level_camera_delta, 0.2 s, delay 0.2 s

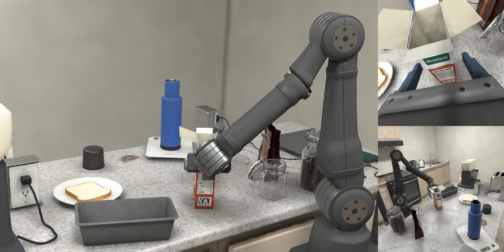R 68 528 1356, -3 46 89, 100 0 3, 94. Camera 1566, 1 29 96, 100 -4 0

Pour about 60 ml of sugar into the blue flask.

R499511525500500500484
